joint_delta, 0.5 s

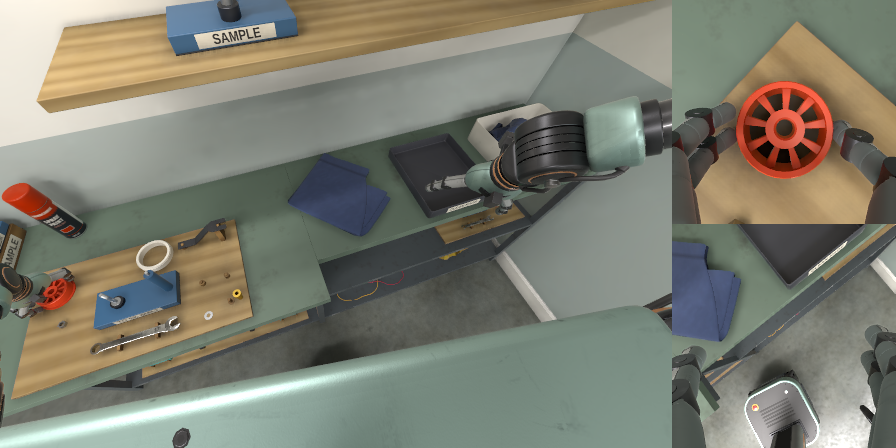R joints -20 126 142 -117 47 14, 418 -339 1128, 40 -12 -91, -43 -90 -7, 126, tips 0 -75 146, 12 74 147, -12 74 147. L joints 15 45 48 33 -50 115, 484 706 854, 30 34 -89, 75 -66 0, 77, tips 0 47 146, 12 -47 147, -12 -47 147. Torso joints 827. Base. Camera 121 -11 1574, 52 -9 -85, -17 -99 0

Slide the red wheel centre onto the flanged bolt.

R500500500500500500500 L500500501500500500478t500479497i500519498m500519498 B500500500
